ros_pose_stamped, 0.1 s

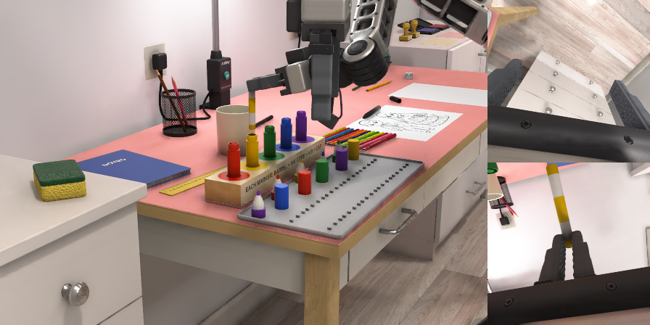R 534 -109 947, 91 -32 -26, 33 94 0, 10. L 376 322 1022, 0 0 -100, 0 100 0, 110. Base. Camera 306 1178 1212, 18 -94 -30, -98 -19 -1
right_pose: {position: {x: 0.5338, y: -0.1089, z: 0.9473}, orientation: {x: 0.133, y: 0.782, z: -0.104, w: 0.601}}
right_gripper: {position: 0.0104}
left_pose: {position: {x: 0.3762, y: 0.3215, z: 1.0217}, orientation: {x: -0.001, y: 1.000, z: 0.000, w: 0.000}}
left_gripper: {position: 0.1100}
base: {forward: 0.0000, left: 0.0000, turn_left: 0.000}

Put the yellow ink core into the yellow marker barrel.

right_pose: {position: {x: 0.5338, y: -0.1089, z: 0.9434}, orientation: {x: 0.133, y: 0.782, z: -0.103, w: 0.600}}
right_gripper: {position: 0.0076}
left_pose: {position: {x: 0.3761, y: 0.3216, z: 1.0217}, orientation: {x: -0.001, y: 1.000, z: 0.000, w: 0.000}}
base: {forward: -0.0001, left: 0.0000, turn_left: 0.000}
